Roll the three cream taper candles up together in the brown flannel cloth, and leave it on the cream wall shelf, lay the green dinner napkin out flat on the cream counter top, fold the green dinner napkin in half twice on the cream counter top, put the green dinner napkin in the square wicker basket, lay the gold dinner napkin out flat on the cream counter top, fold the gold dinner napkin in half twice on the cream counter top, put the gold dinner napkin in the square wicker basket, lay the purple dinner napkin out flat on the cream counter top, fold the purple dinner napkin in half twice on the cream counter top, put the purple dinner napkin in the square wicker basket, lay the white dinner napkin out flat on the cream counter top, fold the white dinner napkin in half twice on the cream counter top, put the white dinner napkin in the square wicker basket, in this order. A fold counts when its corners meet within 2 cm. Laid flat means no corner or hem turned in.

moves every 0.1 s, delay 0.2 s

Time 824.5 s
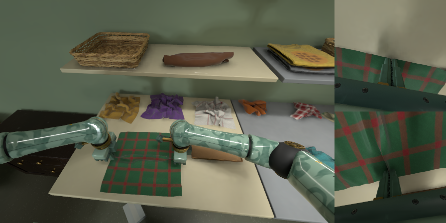C546 R510650316500600501509499600002e574586286 L432651319500600500507500600002e376572281 E506546

R501479499500499499500 L500479500
R501477500 L500477500
R501477500499499500500 L499477501
R501477501500499500500 L500478502501500501500
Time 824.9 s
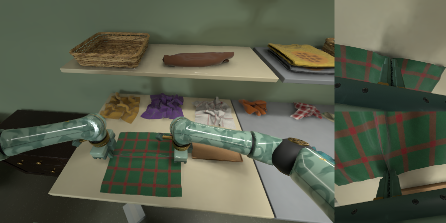C546 R510644316500600501508499600002e576583288 L432645319500600500507500600002e375569281 E506546

R501477502502500500500 L501477503502500501500
R501477503502501500500 L501476505502500500500
R501476504502501500500e502488505 L501475507502501499500
R502475506503501499500 L502475509503501500500
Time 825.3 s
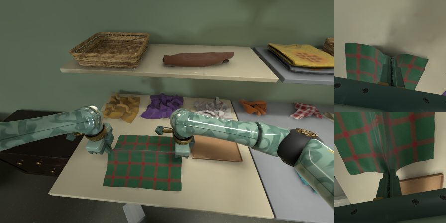C546 R510634316500600502507498600002e578577290 L432635320500600502507498600002e374565281 E506546

R502475507503501499500 L502475510503501500500
R502476509503501500500 L502477511503501500500
R502478509503501500500 L502478512503501500500
R502481509503501500500 L503481512503501500500
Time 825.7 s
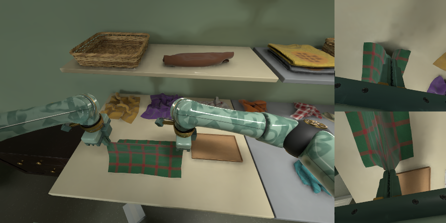C546 R511624319501600506508494599002e579570293 L433624324500600506508494600002e373561282 E506546

R502485510503501500500 L502484511503501500500
R502487511504501499500 L502487513504501500500
R502489513504500499500 L503489514505501500500
R502490516505500500500 L503490516505500499500
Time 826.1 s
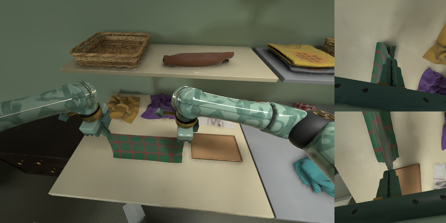C546 R512616323501599510510490599002e579565295 L434616329501599510510490599002e374558284 E506546

R503491518506500500500 L503490518505500499500
R503491519506500499500 L503491519506500500500
R503492518505500499500 L503492518506500500500
R502493517505500500500e499502500 L502492517505500499500
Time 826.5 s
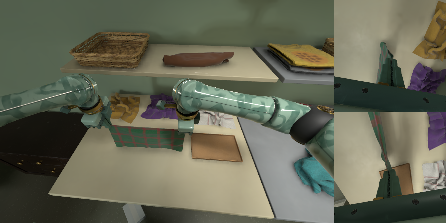C546 R513611330502598517510483598002e579562295 L435612336502599517510483598002e375558286 E506546

R502494515505500500500 L502493514505500499500
R502495511505500500500 L502495511505500500500
R501496507504500500500 L501497507504500500500
hold
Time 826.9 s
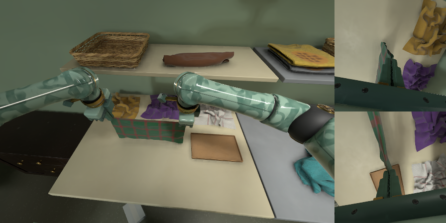C546 R514608337503597524510476597002e579562296 L436609344502597524510475596002e377558288 E506546

R500500501
hold
hold
hold
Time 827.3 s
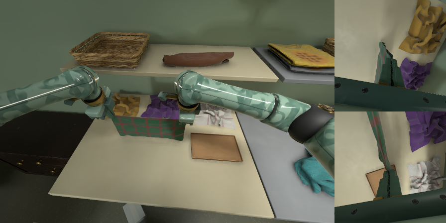C546 R515607339503596527510472596002e579562296 L437608346502596528510472596002e377558288 E506546

hold
hold
hold
hold
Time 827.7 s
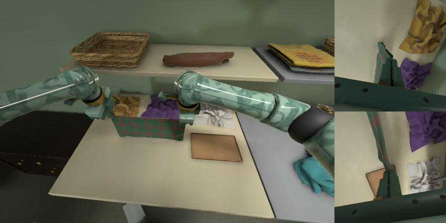C546 R515607339503596527510472596002e579562296 L437608346502596528510472596002e377558288 E506546

hold
hold
hold
hold
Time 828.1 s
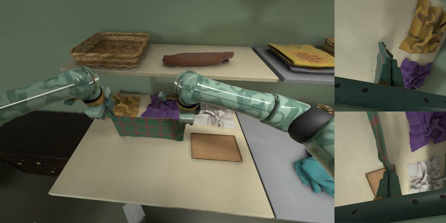C546 R515607339503596527510472596002e579562296 L437608345502596528510472596002e377558288 E506546

R500500502502500500500 L501500503501500500500
R500501506503500500500 L501501506503500500500
R501502509504500500500 L501503509504500499500
R501503510505500499500 L501503510505500499500
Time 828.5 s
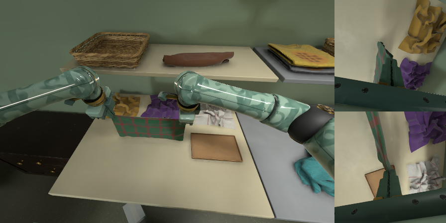C546 R515608340503596529510471595002e579562296 L437608347502596529510471595002e377558288 E506546

R501504509505500499500 L501504509505500500500
R500505507504500500500 L500504507504500500500
R500505504 L500505504
R500506501502500500500 L500506501502500500500
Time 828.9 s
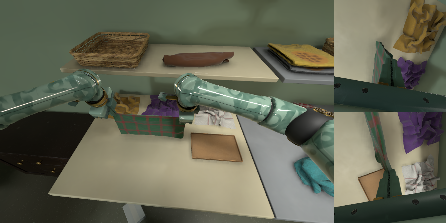C546 R515609344504594535509465593002e578564295 L437610350503594535510465593002e378560288 E506546

R500507499 L501508499
R500508498501500500500 L500508498
R500509498 L500508498501500499500
R500509496 L500509496
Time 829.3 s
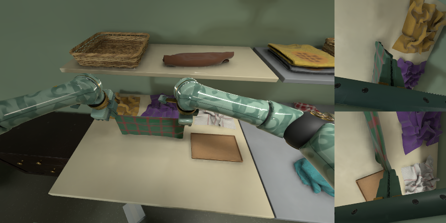C546 R515612345504593537509463592002e578566295 L437613351503593537510463592002e378561288 E506546

R500508489 L499508489
R499507481 L498507482
R498508474 L498508475
R498509471 L498509472
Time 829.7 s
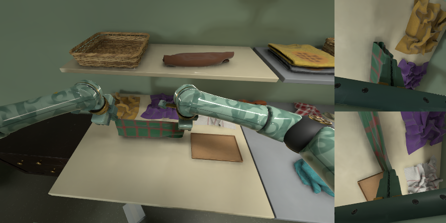C546 R515616342504593537509462592002e579568293 L437617348504593537509462592002e377563286 E506546

R498511474500500500500 L498512473
R498513478 L498514477
R498516481501500500500 L498516481501500500500
R499519481 L498519482
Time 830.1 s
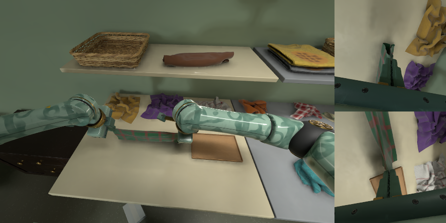C546 R514621331504592538509462592002e581571292 L436622337504593538510462592002e373563280 E506546

R499519482 L499520482
R499519482501500500500 L499519482501500500500
R498519482 L498519482
R498520482501500500500 L499520482501500500500
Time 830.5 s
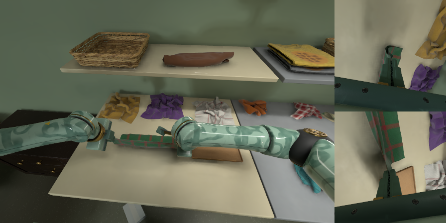C546 R513629323504592539509461592002e581576289 L435630329504592539510461592002e370565276 E506546

R498520482502500500500 L499520483502500500500
R499520482 L498520483
R499518482502500500500 L498519482502500500500
R499516483 L498516482
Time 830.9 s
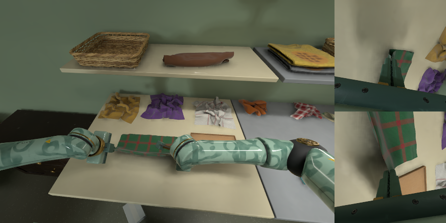C546 R512638315504591541509459591002e581582286 L434639322504591541510459591002e369568272 E506546

R498513483502500500500 L499513482502500500500
R498511481 L499511482502500500500
R498510481502500500500 L499510481
R499508483 L498509482501500499500
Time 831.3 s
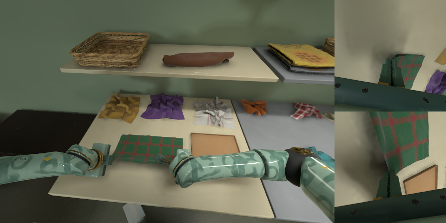C546 R511645308504590543509457590002e581588282 L434645314504590543509457590002e368570268 E506546

R499506486501500500500 L499507486502500500500
R499504490501500500500 L499504491
R500502495 L500501495501500500500
L500500498
